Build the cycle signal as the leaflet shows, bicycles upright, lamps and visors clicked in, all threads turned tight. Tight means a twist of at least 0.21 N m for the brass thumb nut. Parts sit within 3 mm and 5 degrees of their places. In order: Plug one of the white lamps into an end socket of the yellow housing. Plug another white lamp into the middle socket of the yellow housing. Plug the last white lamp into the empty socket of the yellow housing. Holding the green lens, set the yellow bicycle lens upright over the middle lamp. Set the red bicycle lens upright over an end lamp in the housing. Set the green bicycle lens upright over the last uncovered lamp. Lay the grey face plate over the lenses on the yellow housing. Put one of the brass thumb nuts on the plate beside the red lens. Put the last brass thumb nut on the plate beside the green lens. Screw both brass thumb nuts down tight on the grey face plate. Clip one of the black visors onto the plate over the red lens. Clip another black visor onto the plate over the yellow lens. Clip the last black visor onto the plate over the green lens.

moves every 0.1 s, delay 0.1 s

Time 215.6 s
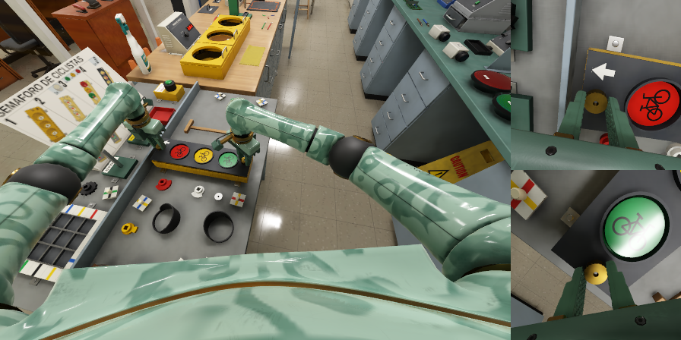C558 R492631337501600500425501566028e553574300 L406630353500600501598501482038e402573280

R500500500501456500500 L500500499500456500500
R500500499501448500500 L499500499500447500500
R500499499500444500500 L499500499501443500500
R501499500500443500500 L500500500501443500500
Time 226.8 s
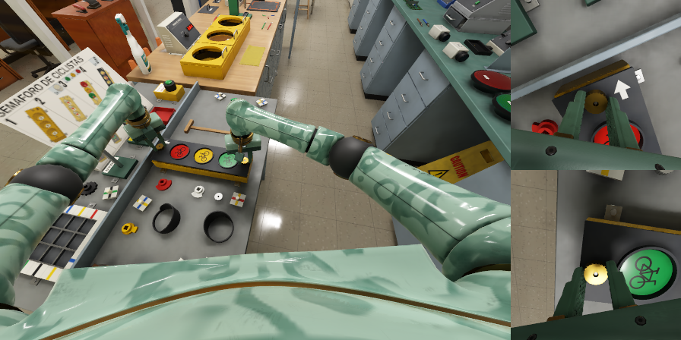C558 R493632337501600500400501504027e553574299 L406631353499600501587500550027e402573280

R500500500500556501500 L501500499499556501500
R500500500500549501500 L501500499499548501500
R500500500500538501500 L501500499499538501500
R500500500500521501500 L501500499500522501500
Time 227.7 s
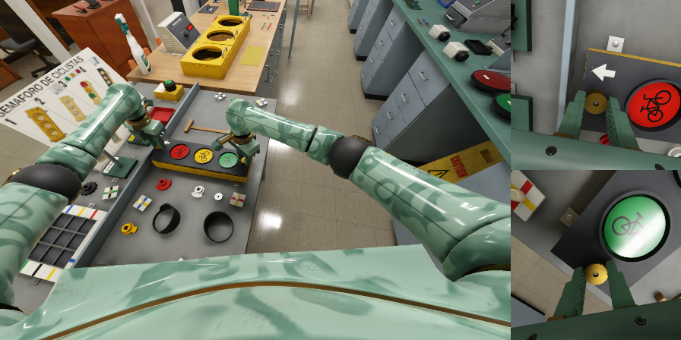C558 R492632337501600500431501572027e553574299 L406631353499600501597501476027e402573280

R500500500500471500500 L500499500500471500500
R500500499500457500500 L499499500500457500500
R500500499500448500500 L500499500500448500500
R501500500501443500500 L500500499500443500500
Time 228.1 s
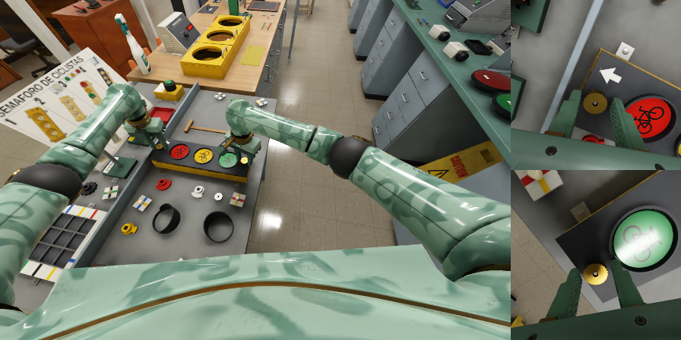C558 R492632337501600500406501533038e553574299 L406631353499600501597501522038e402573280

R500499500500442500500 L500500499501442500500
R500499499500443500500 L500500499501443500500
R500499499500443500500 L500499500501443499500
R501500500501442500500 L500499500500442499500e499498501
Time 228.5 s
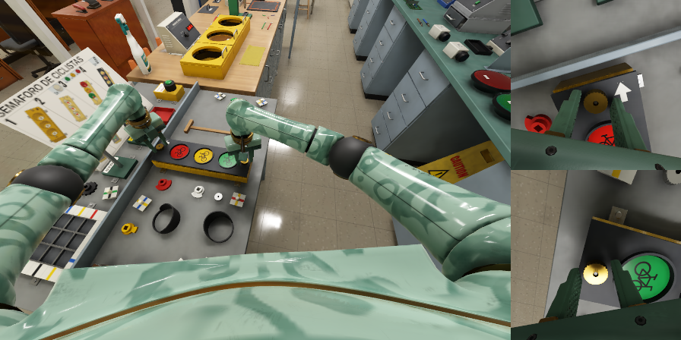C558 R492632337501600500412501452038e553575299 L406631353499600501549500587038e402574280

R500500500501442500500 L500499500500442499500
R500500499500443500500 L500499500500443500500
R500499499500443499500 L500499499500443500500
R500499500501442499500 L500500499501442499500
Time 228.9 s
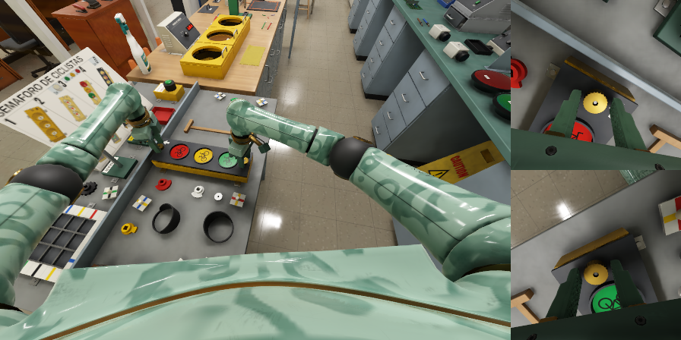C558 R492632337501600500477500403038e553575299 L406631353499600501468499595038e402573280

R500499500501442500500 L501500499501442499500
R500500499500442500500 L500499499500442499500
R501500499500443500500 L500499500500443499500
R500500500501443500500 L500500500500443500500
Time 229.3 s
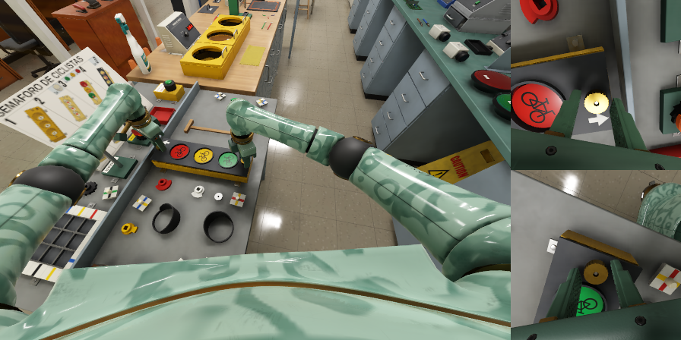C558 R492632337501600500558499419038e553575299 L406631353499600501408499538038e403574280

R500499500501443500500 L500500499500443500500
R500499499500442500500 L500499499501443500500
R500499500500442500500 L501499500501442499500
R500500500501442500500 L501500500501442499500
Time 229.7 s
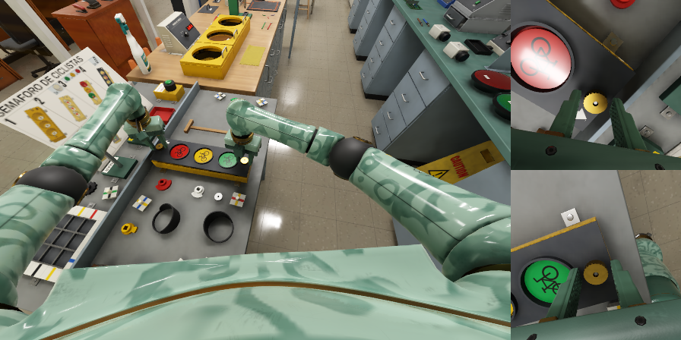C558 R492632337501600500599499489038e553575299 L406631353499600501410499457038e403575280

R500500500501443500500 L500500500500443499500
R501500499501443500500 L500499499500443499500
R500499499500443500500 L500499499501442500500
R500499499500442499500 L500500499501442500500
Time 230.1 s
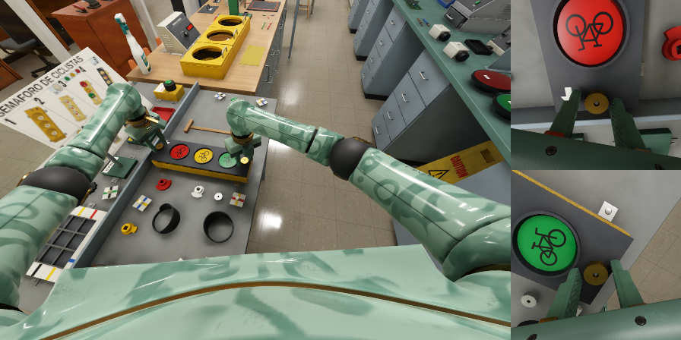C558 R492632337500600500575499566038e554575299 L406631353499600501472500404038e404576280

R500499500501444500500 L500499500501444499500
R500500500501452500500 L500499500500452499500
R501500500500465500462 L501499500500465500462
R500500499500492500500 L501500499500493500500
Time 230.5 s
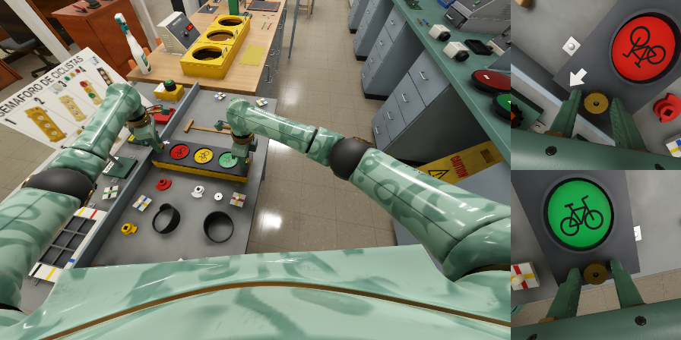C558 R492632337501600501510499599038e553575299 L406631353499600501544501410035e405577280

R500499500500520500500 L500500499500521500500
R500499500500542500500 L500500499500541501500
R500499500500553500500 L500500500500552501500
R500500500500557500500 L500500500500557501500
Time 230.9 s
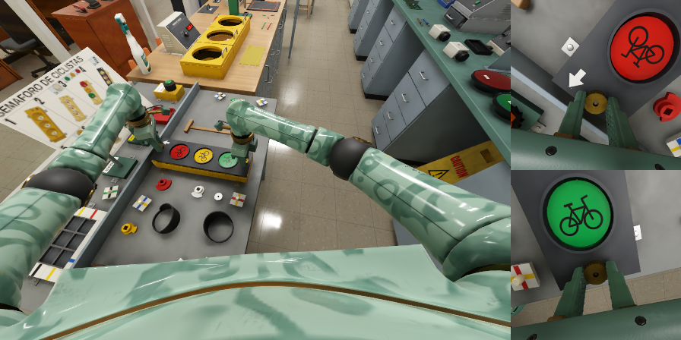C558 R492632337501600500543499590026e553575299 L406631353499600501511501401026e405576280

R500500500500558501500 L500500500500558501500
R500500500500558501500 L500500500499558501500
R500500500499557501500 L500500500499557501500
R500500500499557501500 L500500500499557501500
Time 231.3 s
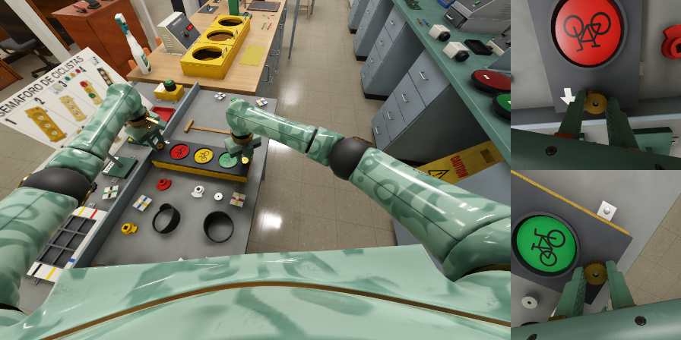C558 R492632337501600501596499528026e553575299 L406631353499600501433500425026e404576280

R500500500500558501500 L500500500499558501500
R500500500500558501500 L500500500499558501500
R500500500500558501500 L500500500500558501500
R500500500500558501500 L500500500500557501500
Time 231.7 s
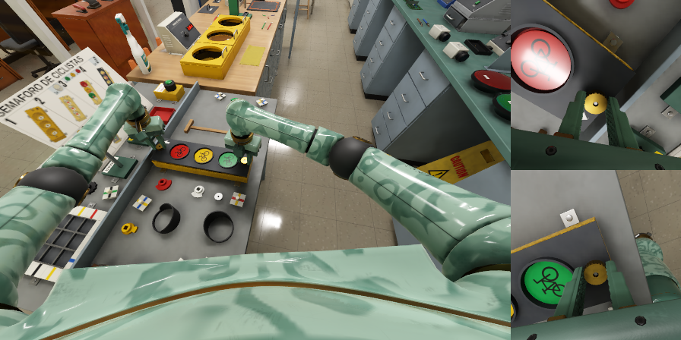C558 R492632337501600500585499447026e553575299 L406631353500600501400500500026e403575280

R500500500500558501500 L501500500500557502500
R500500500500557501500 L501500500500558502500
R500500500500557501500 L501500500500558501500
R500500500500558501500e499503498 L501500500500558501500
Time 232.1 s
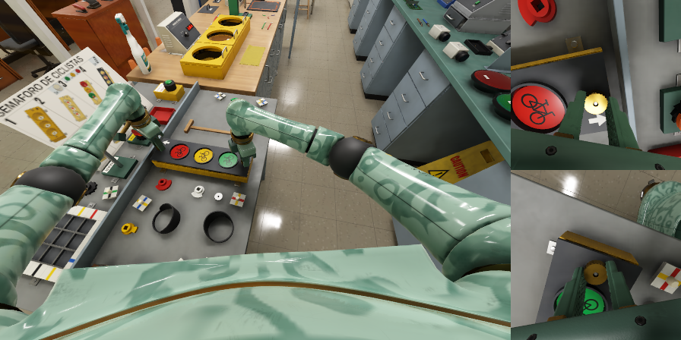C558 R492632337501600500518500402026e554575299 L406631353499600501433499574026e403574280

R500500500500558501500 L501500500500558501500
R500500500499558501500 L501500500500558501500
R500500500500495500500 L500499500500495500500
hold
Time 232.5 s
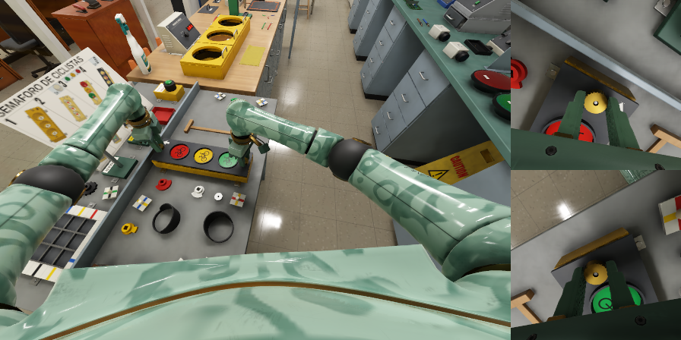C558 R492632337500600500446500416028e553575299 L406631353499600501501499600028e402574280

hold
hold
hold
R501499500500508500500 L500499500500508500500
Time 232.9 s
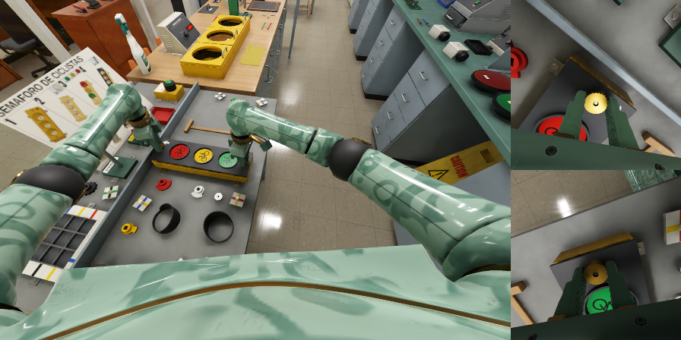C558 R492632337501600500470501404026e553575299 L406631353499600501474499597026e403574280

R501499500500517500500 L500499500500517500500
R500499500500526500500 L500499500500526501500
R500499500500530500500 L500499500501530501500
R500499500500528500500 L500500500500528500500
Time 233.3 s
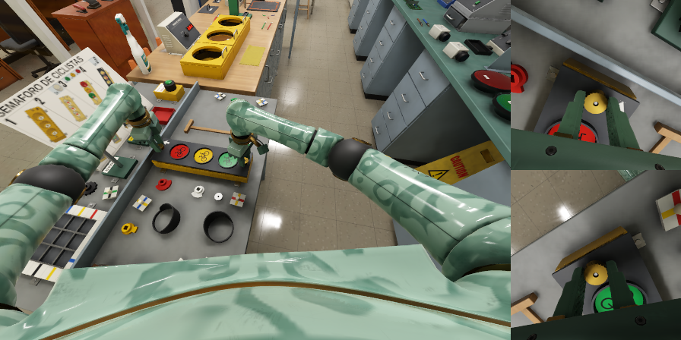C558 R492632337501600500442501418028e553575299 L406631353499600501505499600027e402574280

R500500500500522500500 L500500500500522500500
R500500500500513500500 L501500500500513500500
hold
hold
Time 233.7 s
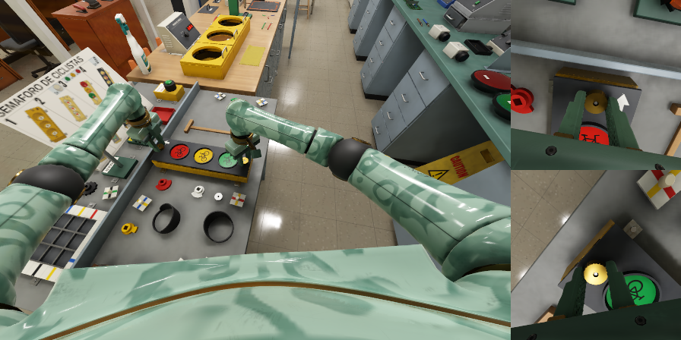C558 R492632337501600500427501432026e553575299 L406631353499600501526500597026e402574280

R500500500500507500500 L500500500500507500500
R500500500500514500500 L500500500500514500500
R500500500500518500500 L500500500500518500500
R500500500500517501500 L500499500500517500500
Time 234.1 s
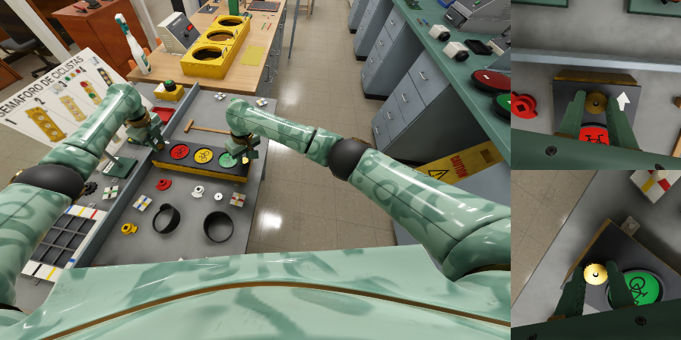C558 R492632337501600500417501444027e553575299 L406631353499600500540500592027e402574280

R500500499500511501500 L500499500501511500500
R501500499500505500500
hold
L501499499500501500500
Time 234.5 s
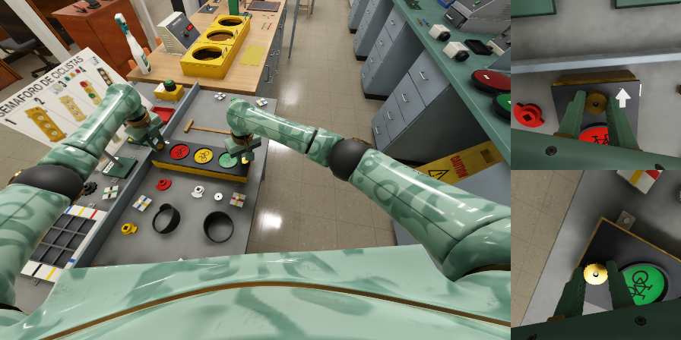C558 R492632337501600501413501451027e553575299 L406631353499600501548500588027e402574280

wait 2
R500500499500501500511 L501499499500508500500
L501499499500515500500
L500499500500517500500
R500499500 L500499500500516500500
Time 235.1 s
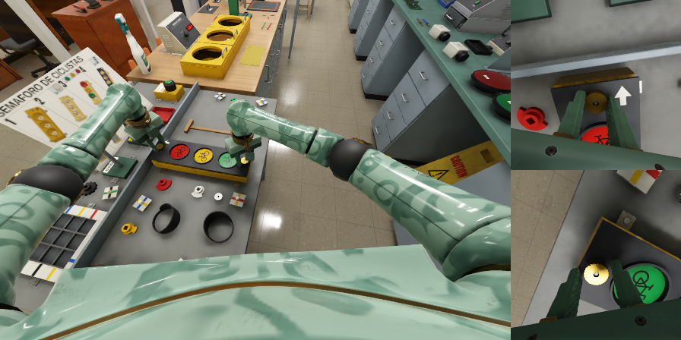C558 R492632337501600501412501452038e553575299 L406631353499600501559500581027e402574280

R500499500 L500499500500511500500
hold
hold
L500500500500511500500
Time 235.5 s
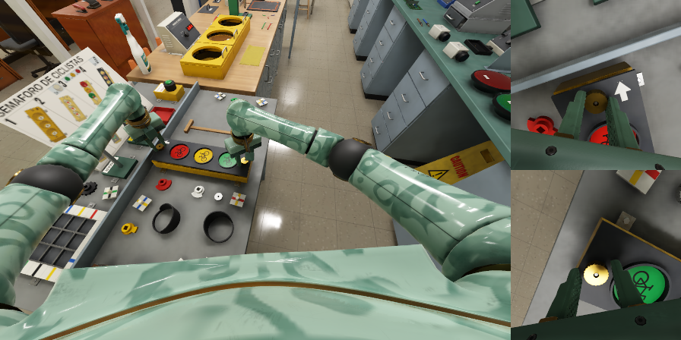C558 R493632337501600500412501452038e553575299 L406631353499600501569500573026e402574280

L500500500500524501500
L501500499500537501500
L500500500500495500500
hold
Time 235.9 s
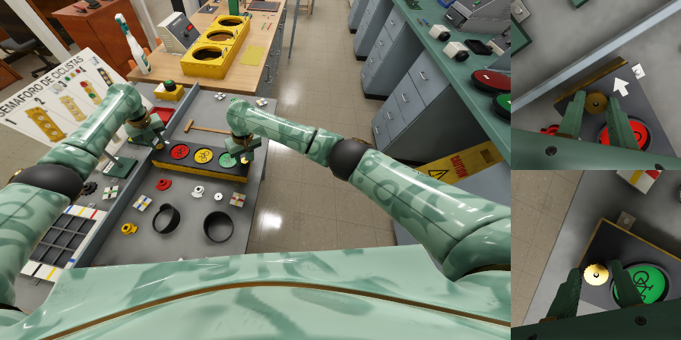C558 R493632337501600500412501452038e553575299 L406631353499600501588501548027e402573280

hold
hold
hold
L500499499500507500500
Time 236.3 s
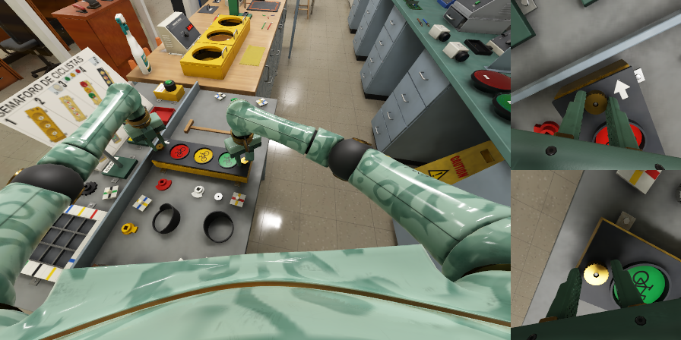C558 R493632337501600500412501452038e553575299 L406631353499600501576500565026e402573280

L500499499500516500500
L500499500500526500500
L500499500500531500500
L500499499500528500500
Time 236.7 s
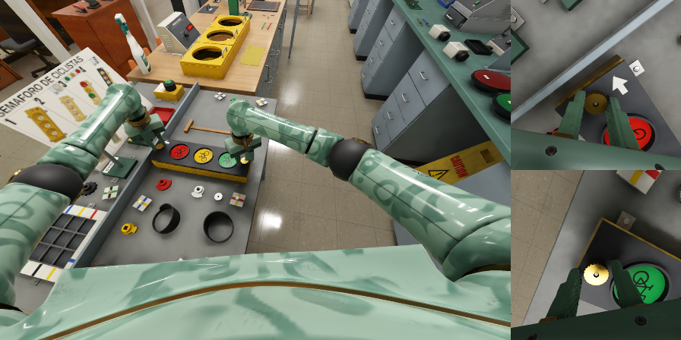C558 R493632337501600500412501452038e553575299 L406631353500600501592500538027e402573280

L500500499500522500500
L500500499500513500500
hold
hold
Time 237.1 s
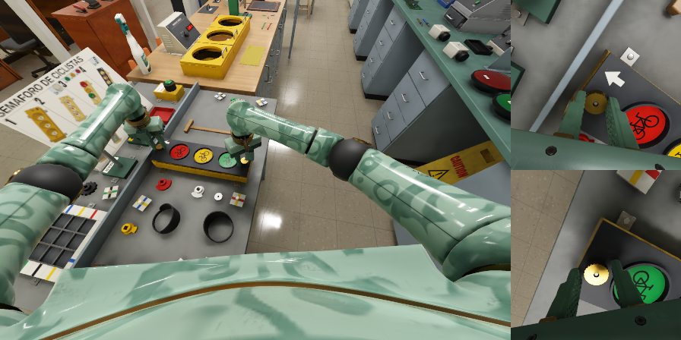C558 R492632337501600500412501452038e553575299 L406631353500600501598500519026e402573280

L500500500500501500512
hold
hold
hold
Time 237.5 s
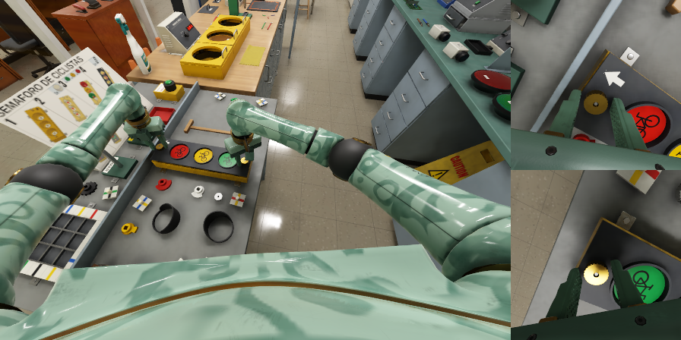C558 R493632337501600500412501452038e553575299 L406631353500600501598500518038e402573280

L500499499
hold
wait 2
R500500500500500500462 L500499500500499500462
hold
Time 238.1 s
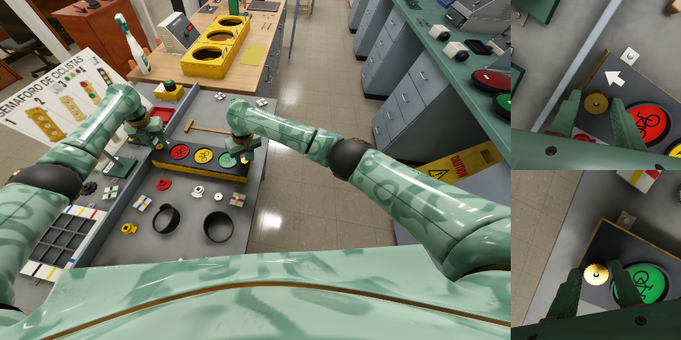C558 R492632337501600500412501452036e553575299 L406631353500600501598500518030e402573280

hold
hold
R501500500500506500500 L500500500500507501500
R501500500500517500500 L500500500500518501500
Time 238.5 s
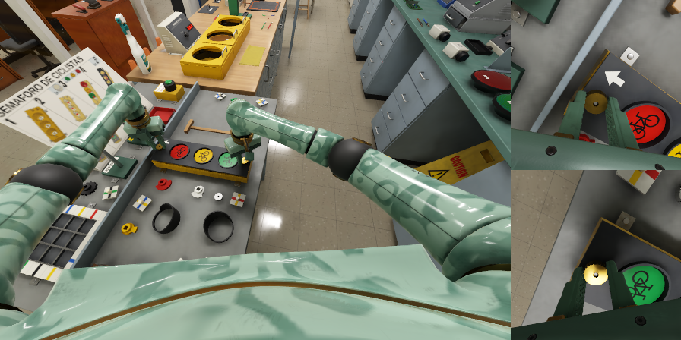C558 R492632337501600500411501455027e553575299 L406631353500600501599500515026e402573280

R501500500500526500500 L500500499500526500500
R500500500500530500500 L500500499500530500500
R500500500500524500500 L499500499500524501500
R501500500500512500500 L499499500500512501500
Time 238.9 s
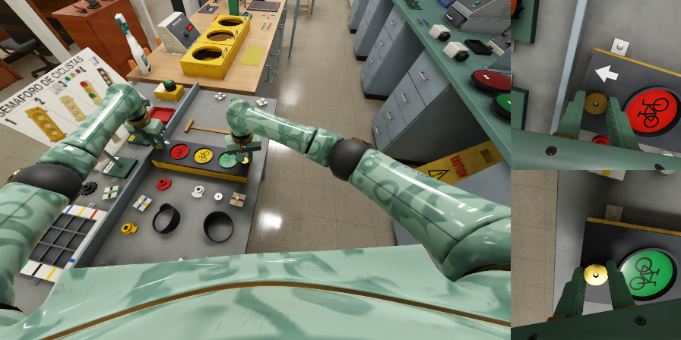C558 R492632337501600500401501488027e553575299 L406631353499600501598501480027e402573280

hold
hold
R501500500500502500512 L500499500500505500500
L500499500500510500500
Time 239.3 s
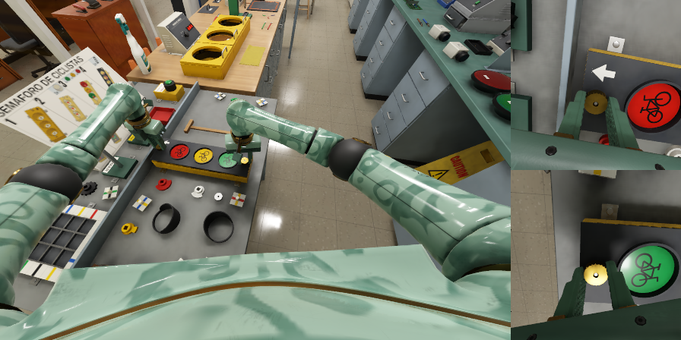C558 R493632337501600500400501492037e554575299 L406631353499600501597501474026e402573280

L500499500500512500500
L500499500500511500500
L500499499500507500500
hold
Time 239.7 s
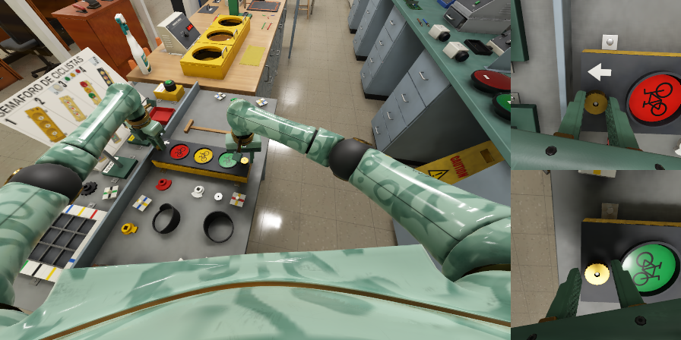C558 R493632337501600500400501493038e553575299 L406631353500600501592501462026e402573280

L500499500500502500500
hold
hold
L499499500500501500512
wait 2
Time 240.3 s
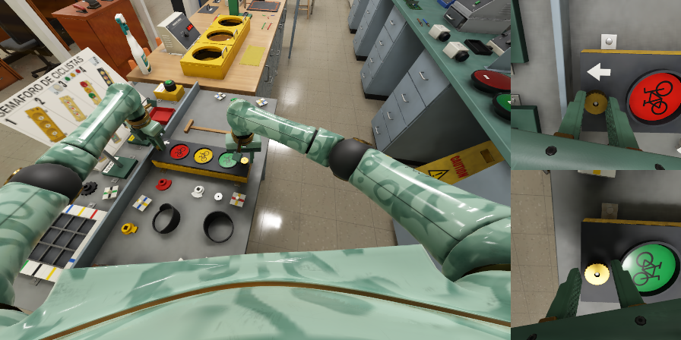C558 R493632337501600500400501493038e553575299 L406631353500600501592501461038e402573280

hold
hold
hold
R500487499501498500500 L501488497500499500500
R502476499501494500540 L502477493500495500540
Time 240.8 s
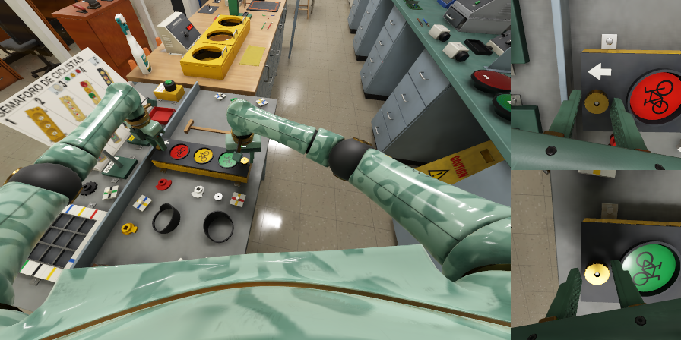C558 R493630337501600501400501492038e554575299 L406629353500600501592501461038e401573280

R507479498504484499540 L506481480500484500540
R512490497506473499540 L510493467500472500540
R516497496508466498532 L512501459499465499528
R516498496508464497500 L513503456499462499500
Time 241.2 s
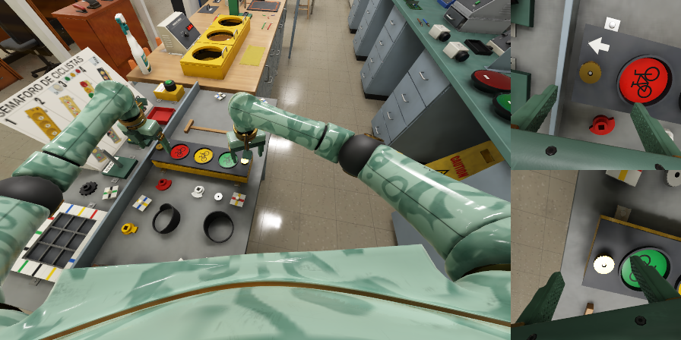C558 R497625336501600509409504458106e561574300 L409624341499600501600501494106e392575271

R516499496508464495500 L513505455499462499500
R516500497509464494500 L513505454499462499500
R516500496509464493500 L513505454499462499500
R516499496508464492500 L513505455499461499500
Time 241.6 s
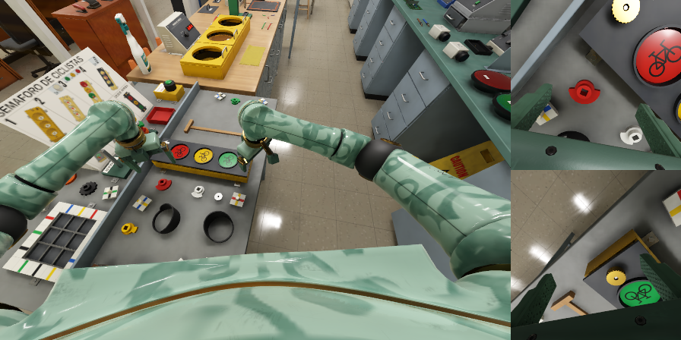C558 R504624335501598521444518419107e571576298 L415626323499600501588500548106e382574258

R516499496508465491500 L513505455499461499500
R516500497508466490500 L513505455499462499500
R516499497508466489500 L513505455499462499500
R516499496508466488500 L513505456498462499500
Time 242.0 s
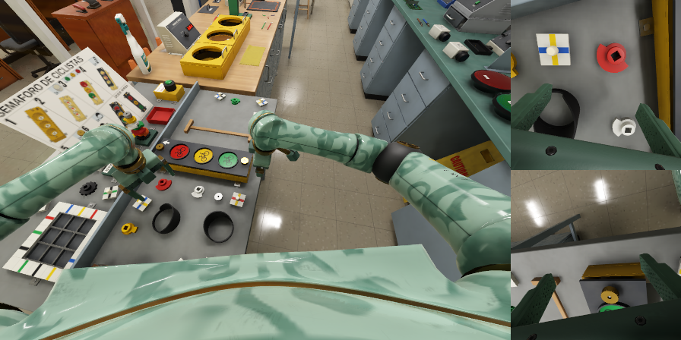C558 R511624334501595533493533406107e579576297 L420628304500600501549499587106e375571247

R516499496509466487500 L513504457498462499500
R516500496509466486500 L512504459499464499500
R516500497508467485500 L510503466499472500500
R516500497508468484500 L507503476499480500500
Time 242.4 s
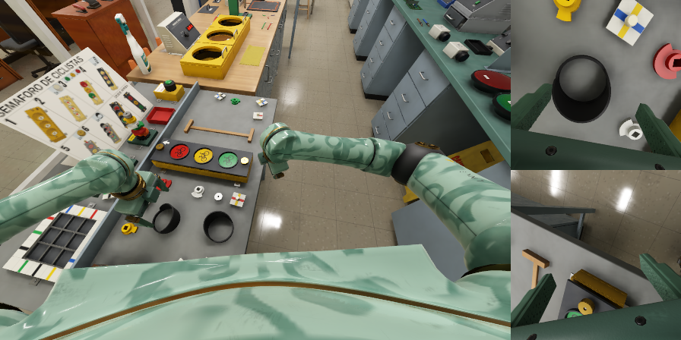C558 R517624332500590544546539420107e588574295 L425630288500600501502499600106e371568240

R516501497509468483500 L504501488499489500500
R516501496509468482500
R516501496509469481500 L500500499
R516501496508470480500
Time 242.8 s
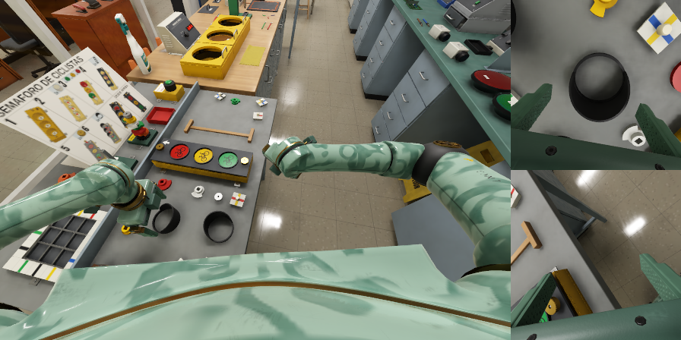C558 R524624331500583555585529456107e595571293 L426630285500600500492500600106e371568238

R515501496508472480500
R514501497508474481500
R511501497506479484500
R508500498505485488500
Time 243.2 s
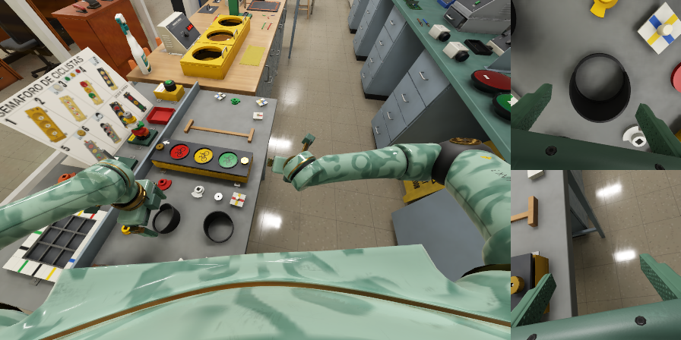C558 R530625330500577563600506493107e600567292 L426630285500600500492500600106e371568238

R505500499503492493500
hold
hold
hold
L499509502
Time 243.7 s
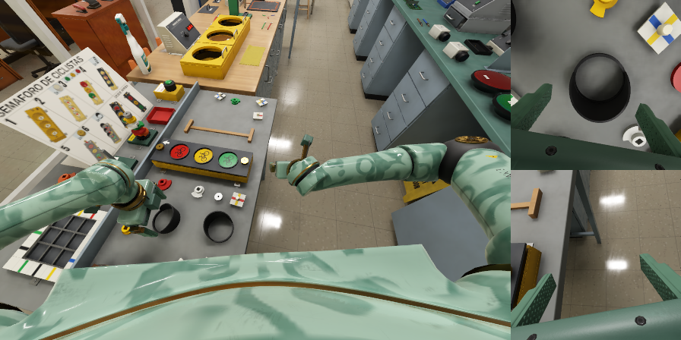C558 R531625329500576565600500500107e601567292 L426630285500600500492500600106e371568238

L498519504500501500500
L499524504
L500523502501501500500
L500521500e506512494
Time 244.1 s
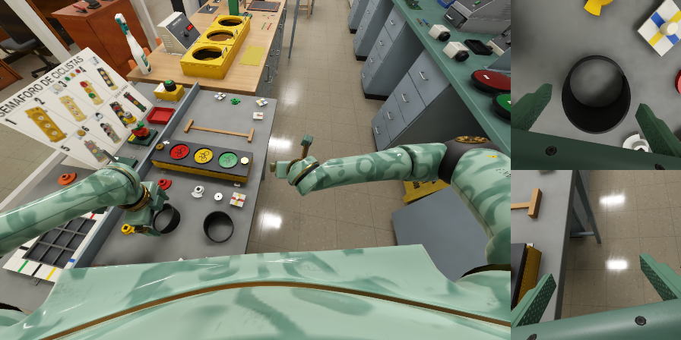C558 R531625329500576565600500500107e601567292 L426638286500600499493501600106e373572238

L500518499
L500511500
hold
hold
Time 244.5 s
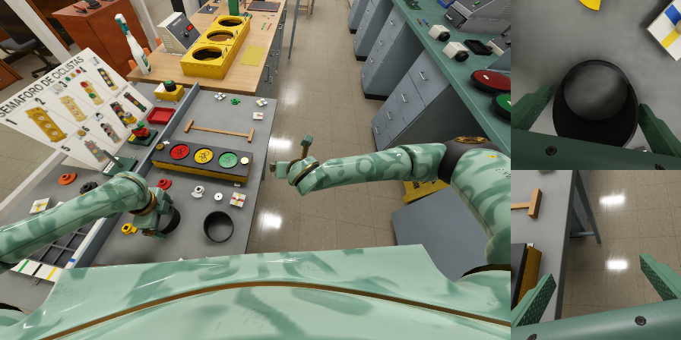C558 R531625329500576565600500500107e601567292 L426645286500600500494500600106e375575237

hold
L500499499500500500460
L500499499500500500460
L500500500500500500460
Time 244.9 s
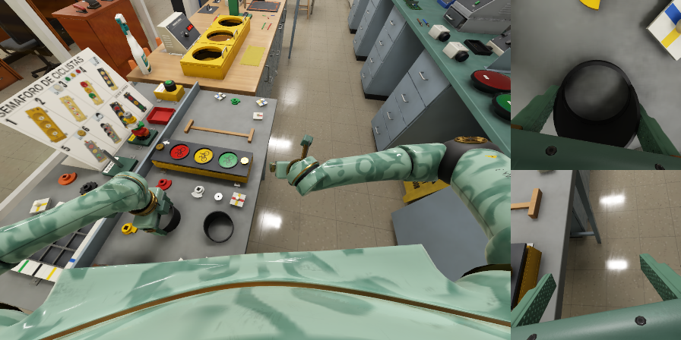C558 R531625329500576565600500500107e601567292 L426645286500600500494500600087e375575237

L500500500500500500490
L500500500500500500490
L500500500500500500490
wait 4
L500488502500496500500
L499478507500491500500
